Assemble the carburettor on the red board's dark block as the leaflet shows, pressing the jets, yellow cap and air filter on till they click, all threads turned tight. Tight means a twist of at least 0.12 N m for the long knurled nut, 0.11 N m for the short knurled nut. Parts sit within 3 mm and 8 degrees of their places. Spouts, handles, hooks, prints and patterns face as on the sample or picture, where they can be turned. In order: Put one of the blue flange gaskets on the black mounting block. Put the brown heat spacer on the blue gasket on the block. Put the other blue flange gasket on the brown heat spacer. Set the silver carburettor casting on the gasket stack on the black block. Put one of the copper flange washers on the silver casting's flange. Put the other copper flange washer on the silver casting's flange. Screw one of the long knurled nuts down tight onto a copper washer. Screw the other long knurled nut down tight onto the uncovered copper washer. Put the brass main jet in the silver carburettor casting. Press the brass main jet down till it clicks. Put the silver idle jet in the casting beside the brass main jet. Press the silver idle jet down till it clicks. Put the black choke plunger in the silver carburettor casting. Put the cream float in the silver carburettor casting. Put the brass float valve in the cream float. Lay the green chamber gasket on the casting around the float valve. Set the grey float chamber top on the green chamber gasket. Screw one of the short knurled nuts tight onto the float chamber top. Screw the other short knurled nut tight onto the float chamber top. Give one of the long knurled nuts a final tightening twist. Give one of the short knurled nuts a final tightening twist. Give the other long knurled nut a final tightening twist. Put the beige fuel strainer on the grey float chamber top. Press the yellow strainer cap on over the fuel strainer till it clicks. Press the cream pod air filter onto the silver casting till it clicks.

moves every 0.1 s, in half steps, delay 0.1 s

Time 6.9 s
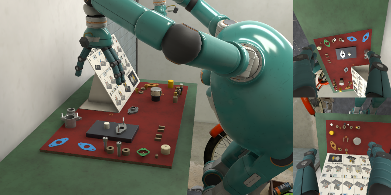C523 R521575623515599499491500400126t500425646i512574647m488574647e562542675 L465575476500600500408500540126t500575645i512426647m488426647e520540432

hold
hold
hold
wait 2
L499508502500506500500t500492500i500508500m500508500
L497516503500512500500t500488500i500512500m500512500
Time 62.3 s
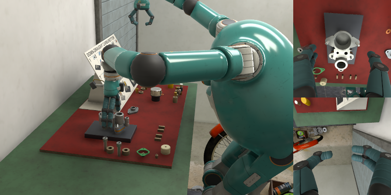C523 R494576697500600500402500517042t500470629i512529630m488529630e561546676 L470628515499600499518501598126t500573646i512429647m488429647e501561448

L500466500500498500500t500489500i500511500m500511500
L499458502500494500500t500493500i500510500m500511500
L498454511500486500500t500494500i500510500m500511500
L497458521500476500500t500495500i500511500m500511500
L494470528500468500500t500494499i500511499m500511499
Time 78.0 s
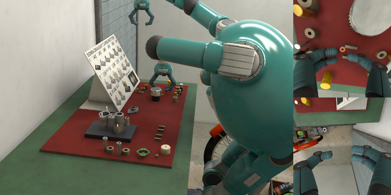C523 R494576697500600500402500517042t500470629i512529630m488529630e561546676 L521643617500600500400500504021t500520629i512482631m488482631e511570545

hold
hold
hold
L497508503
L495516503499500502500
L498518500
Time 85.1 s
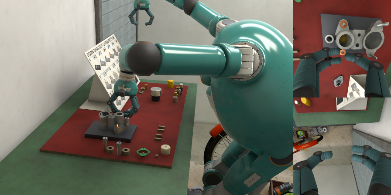C523 R494576697500600500402500517042t500470629i512529630m488529630e561546676 L478632522487599494402489519007t500514630i512488631m488491630e498555455

L500500500
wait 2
L500502498501500498500
L497504497505502495500
L497506497505502495500
L500508498
L500512500
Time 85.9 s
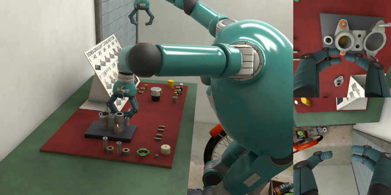C523 R494576697500600500402500517042t500470629i512529630m488529630e561546676 L478633522490599497402491520007t500514630i512488631m488491630e499556454

L500512500
L500508500
L500504500
hold
hold
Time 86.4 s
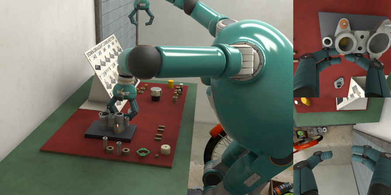C523 R494576697500600500402500517042t500470629i512529630m488529630e561546676 L478635522490599497402491520007t500514630i512488631m488491630e499557454

Li500503499
Lt500499500i500501500
Lt500501500i500499500m500499500
Lt500503500i500498500m500497500
Li500497500
Lt500502500i500498500m500496500
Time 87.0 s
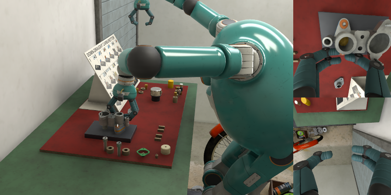C523 R494576697500600500402500517042t500470629i512529630m488529630e561546676 L478635522490599497402491520008t500515630i512487631m488491630e499557454

hold
hold
hold
L500480500
L498458500
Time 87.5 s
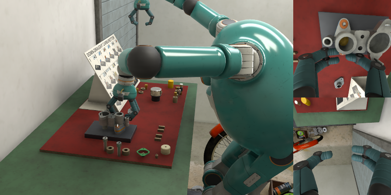C523 R494576697500600500402500517042t500470629i512529630m488529630e561546676 L478635522490599497402491520013t500517630i512485631m488487630e499557454

L495434495
L492422485500498498500t500499499
L477428464501496498500
L459446442501494496500m500499501e531474460
L449472424503492493500i500500499e531482460
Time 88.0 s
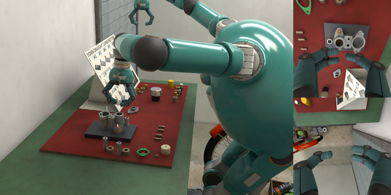C523 R494576697500600500402500517042t500470629i512529630m488529630e561546676 L474617517491600498402492517012t500516629i512485631m488487630e502550449

L446492418502492491500e528498461
L445500416502492491500e523510466
L444502419503492493500e520504473
L452516429501494496500
L462528443500496498500
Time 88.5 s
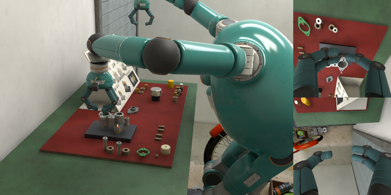C523 R494576697499600500402499517042t500470629i512529630m488529630e561546676 L460615495499600500400499510012t500516629i512486630m488486631e509549440

L480536468500498498500
L493532489
L500520500
hold
hold
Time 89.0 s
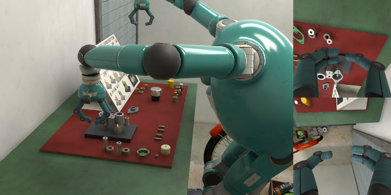C523 R494576697500600500402500517042t500470629i512529630m488529630e561546676 L457622489500600500400500509012t500516629i512486630m488486631e510552438

hold
Lt500502503i500498503m500497503
Lt500514512i500486512m500485512
Lt500533518i500464518m500464518
Lt500549514i500451514m500451514
Lt500543506i500455505m500455505
hold
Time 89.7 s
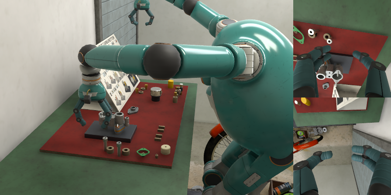C523 R494576697500600500402500517042t500470629i512529630m488529630e561546676 L457622489500600500400500509071t500544647i512455648m488455649e510552438

Lt500515497i500486497m500486497
hold
hold
Li500499500
B492498500
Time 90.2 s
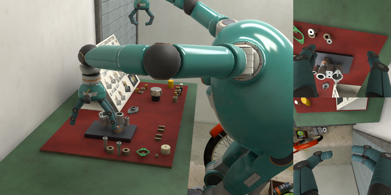C523 R494576697500600500402500517042t500470629i512529630m488529630e561546676 L457622489500600500400500509126t500575646i512427646m488426647e510552438

B478495499
B463492498
B452489498
B448488498
B451489498
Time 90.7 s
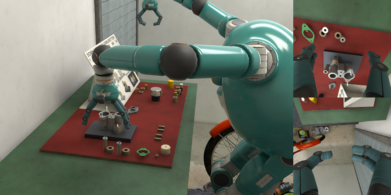C523 R509576698500600500402500518042t500470629i512529630m488529630e576546677 L470622490500600500400500509126t500576645i512426647m488426647e524552439

B460492498
B474495499
hold
hold
hold
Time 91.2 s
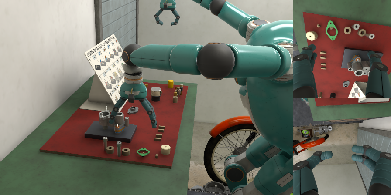C523 R529575699499600500402499518042t500470629i512529630m488529630e595546678 L490621491499600500400499510126t500576645i512426647m488426647e542552440

hold
hold
L502498500
hold
hold
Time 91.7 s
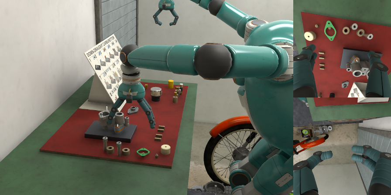C523 R528576699499600500402499518042t500470629i512529630m488529630e594546678 L489622491500600500400500510126t500576645i512426647m488426647e541552440

hold
Lt500499500i500501500m500501500
L500500498t500490500i500509500m500509500
L497500497t500487500i500512500m500512500
L495500495t500488500i500511500m500511500
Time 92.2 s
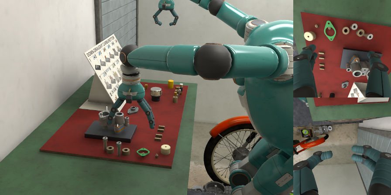C523 R528576699500600500402500518042t500470629i512529630m488529630e594546678 L488622491500600500400500510126t500573646i512429647m488429647e541552440

L495502495t500491500i500511500m500511500
L497502495t500494500i500511500m500511500
L497502495500498500500t500494500i500511500m500511500
L494500493t500494500i500511500m500511500
L494502491t500493500i500511500m500511500
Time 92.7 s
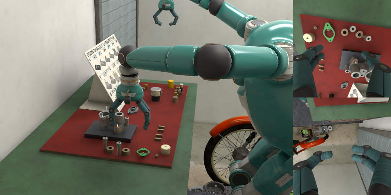C523 R528576699500600500402500518042t500470629i512529630m488529630e594546678 L487622489500600500400500509093t500558646i512447647m488447647e541553440

L493502489t500493500i500511500m500511500
L491502490500498500500t500492500i500511500m500511500
L491500490t500492500i500512500m500512500
L491502490t500491500i500512500m500512500
L491502488t500491500i500512500m500512500
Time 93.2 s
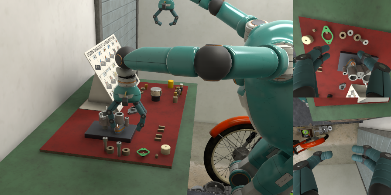C523 R528576699500600500402500518042t500470629i512529630m488529630e594546678 L485623487500600500400500508067t500547646i512462647m488462647e541553440

L489502488500498500500t500491500i500513500m500513500
L489502488t500488500i500511500m500511500
L488502486500498500500t500488500i500506500m500506500
L488502486t500488500i500504500m500504500
L488502486500498500500t500494499i500502499m500502499
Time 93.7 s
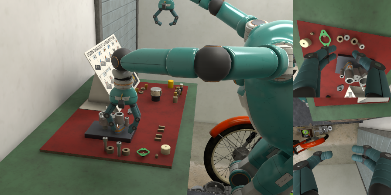C523 R528576699500600500402500518042t500470629i512529630m488529630e594546678 L482623483500600500400500506036t500532646i512479647m488479647e541554440

L490502486t500492498i500508498m500508498
L490502486t500496500i500501500m500501500
L491502488500498500500t500496500
L491502490t500498500i500499500m500499500
L491502490t500498500i500498500m500498500
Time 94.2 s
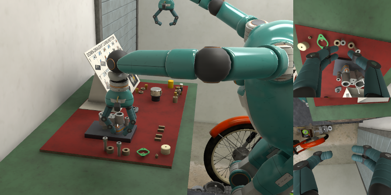C523 R528576699500600500402500518042t500470629i512529630m488529630e594546678 L479624480500600500400500505023t500523645i512482646m488482646e541554440

L491504490i500499500m500499500
L494506491
L497508495500498500500
L497510497
L498508499
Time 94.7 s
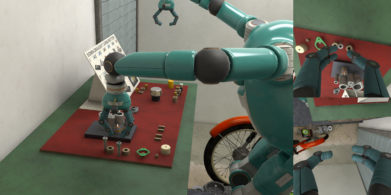C523 R528576699500600500402500518042t500470629i512529630m488529630e594546678 L478625477501600500400501504022t500521645i512481646m488481646e541555440

L500508500
L500508500
L500506500
L500504500
L500504500
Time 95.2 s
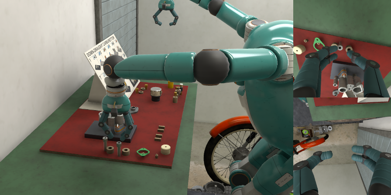C523 R528576699500600500402500518042t500470629i512529630m488529630e594546678 L477627477500600500400500504022t500521645i512481647m488481647e540556440

L500504500
hold
hold
hold
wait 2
L503512495499500502500
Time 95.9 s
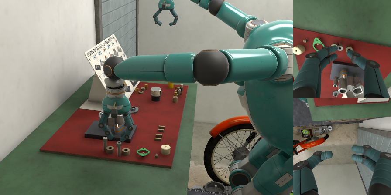C523 R528576699500600500402500518042t500470629i512529630m488529630e594546678 L477628477500600500400500504022t500521645i512481647m488481647e540556440

L504522493
L503526495500500502500
L501524498
L500516500
hold
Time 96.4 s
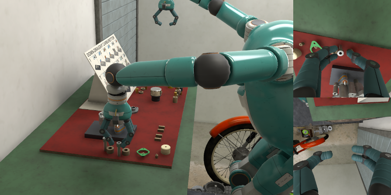C523 R528576699500600500402500518042t500470629i512529630m488529630e594546678 L478634476499600500400499504022t500521645i512481647m488481647e541558439

L500500500
hold
Lt500496500i500504500m500504500
Li500505500m500505500
Lt500496500
Lt500496500i500505500m500505500
Lt500496500i500505500m500505500
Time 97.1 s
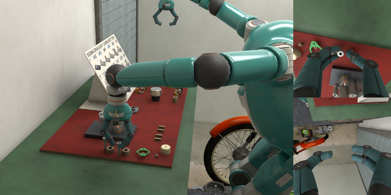C523 R528576699500600500402500518042t500470629i512529630m488529630e594546678 L478634476499600500400499504015t500517645i512485647m488485647e541558439

Lt500496500i500505500m500505500
Lt500496500i500505500m500505500
Lt500501500i500500499m500506500
Lt500497499i500502499m500502499
Lt500494497i500504498m500504498
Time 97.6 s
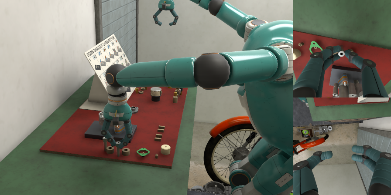C523 R528576699500600500402500518042t500470629i512529630m488529630e594546678 L478634476499600500400499504008t500514646i512489647m488489647e541558439

Li500504499m500502498
Lt500495498i500503499
Lt500496499
Lm500504499
hold
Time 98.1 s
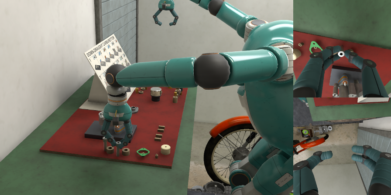C523 R528576699500600500402500518042t500470629i512529630m488529630e594546678 L478634476499600500400499504007t500513645i512489647m488489647e541558439

L500496500
L500480502500498500500
L499460504500494500500i500504499m500504498
L497452513500476500500
L498456523500456500500t500495498
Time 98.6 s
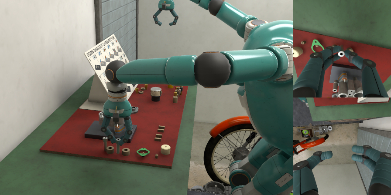C523 R528576699500600500402500518042t500470629i512529630m488529630e594546678 L478629476499600500400499502007t500514645i512489647m488489647e541557439

L498468532500442500500e488482517
L498480533500436498500
L496486534500436498500
L496488534502436500500
L496486534502436500500
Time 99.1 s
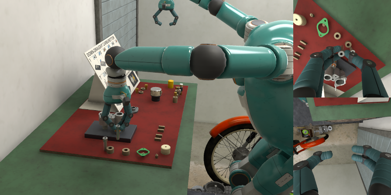C523 R528576699500600500402500518042t500470629i512529630m488529630e594546678 L477622484499600499412499452006t500513645i512489647m488489647e538553443

L498486535500436500500
L497486536500434500500
L497486536500434500500
L496486534500434500500e487490524
L498486533502436500500e487488524
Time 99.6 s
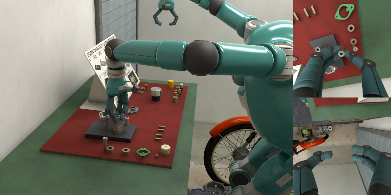C523 R528576699500600500402500518042t500470629i512529630m488529630e594546678 L476618494499600500456499410006t500513645i512489647m488489647e535552449

L496486534502436500500e491490521
L498488533500436500500e489492523
L498488532500436500500
L497492530500442502500
L497512519500462500500
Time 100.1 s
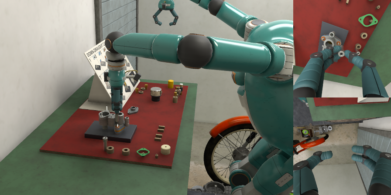C523 R528576699500600500402500518042t500470629i512529630m488529630e594546678 L475614503499600500515500401006t500513645i512489647m488489647e532549455

L499524511500484500500
L500520502
hold
hold
hold
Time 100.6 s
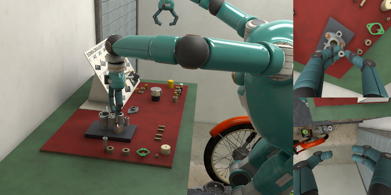C523 R528576699500600500402500518042t500470629i512529630m488529630e594546678 L475617506499600499532500405006t500513645i512489647m488489647e531551457

hold
L500500500502500500500
L501502498
L501504496504498499500
L501504496503498497500
L501504498503500497500
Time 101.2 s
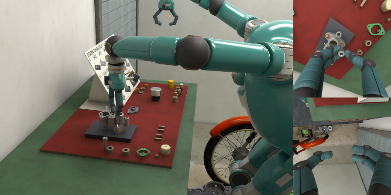C523 R528576699500600500402500518042t500470629i512529630m488529630e594546678 L475618505500600502533502406006t500513645i512489647m488489647e531551456

L502506500
L500508500
L500508500
L500508500
L500508500
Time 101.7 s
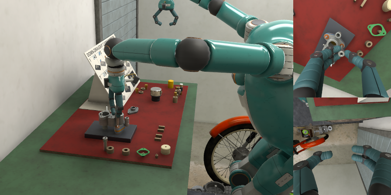C523 R528576699500600500402500518042t500470629i512529630m488529630e594546678 L475620505501600503532502405006t500513645i512489647m488489647e531552456

L500508500
L500500500
hold
hold
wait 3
L500500498500528500500
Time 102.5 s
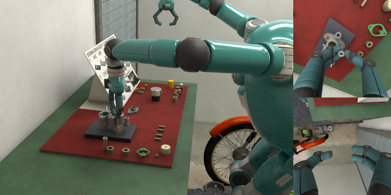C523 R528576699500600500402500518042t500470629i512529630m488529630e594546678 L475620505501600503532502405006t500513645i512489647m488489647e531553456

L500500498500554500500
L498500499500562500500
L498500500500562500500
L498500500500560502500
L498502500500556502500
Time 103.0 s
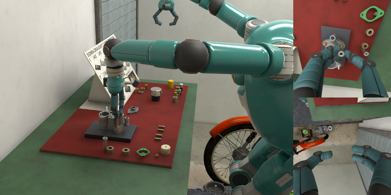C523 R528576699500600500402500518042t500470629i512529630m488529630e594546678 L475620505502600502484503401006t500513645i512489647m488489647e530554456

L500502500500534500500
hold
L500500500500502500500i500505498
hold
hold
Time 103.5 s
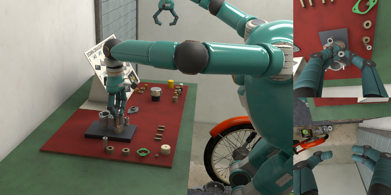C523 R528576699500600500402500518042t500470629i512529630m488529630e594546678 L475620505502600502464503407006t500513645i512489647m488489647e530554457

L498500500498528500500
L498500500498558500500
L498502500500584500500
L498502500500602500500
L499500502500610500500e498498507
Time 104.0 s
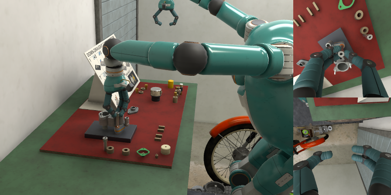C523 R528576699500600500402500518042t500470629i512529630m488529630e594546678 L475620505503600500425502434006t500513645i512490647m488489647e530555457

L499500502500612500500
L499500502500612500500
L499500502500610502500
L500500502500610502500
L500500502500612500500
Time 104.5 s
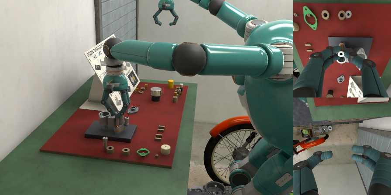C523 R528576699500600500402500518042t500470629i512529630m488529630e594546678 L474620506501600498405502532006t500513645i512490647m488489647e529556458

L501500504500612500500
L503500503500612500500e501496498
L502500501500612500500
L502500501500612502500
L502500501500612502500
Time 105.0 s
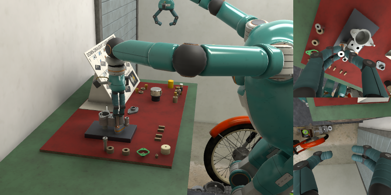C523 R528576699500600500402500518042t500470629i512529630m488529630e594546678 L475620506499600497481502598006t500513645i512490647m488489647e529556458

L502500500500612500500
L504500499500612500500
L504500499500612500500
L502500500500612500500e504498493
L501500498500612500500
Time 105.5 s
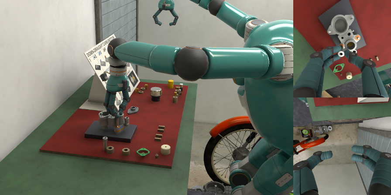C523 R527576699500600500402500518042t500470629i512529630m488529630e594546678 L475621506497600500575502566006t500513645i512489647m488489647e531558455

L501500498500612500500
L501500498500610500500
L501500498500612500500
L500500498500604502500
L500500498500566502500
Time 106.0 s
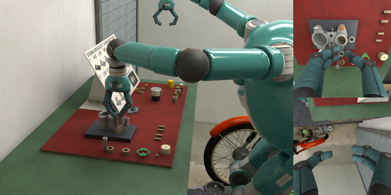C523 R528576699500600500402500518042t500470629i512529630m488529630e594546678 L476621506498600502595502468006t500513645i512490647m488489647e531559454

Lt500496499i500504498
hold
hold
Lt500498499i500502499m500502499
L500500500500494500500t500500499i500500501m500501500
L500500502500480498500t500502500i500499500m500498500
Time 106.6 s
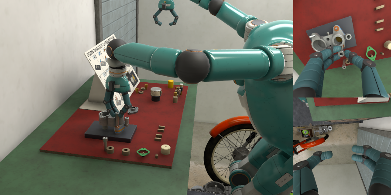C523 R528576699500600500402500518042t500470629i512529630m488529630e594546678 L476621505498600503587503451007t500513645i512489647m488489647e531560453

L500500502498464499500t500503500i500497500m500497500e498492507
L499500504498432499500t500504500i500496500m500496500
L497500505500402498500t500505500i500493500m500494500
L497502505500390498500t500503500
L495500503500386498500
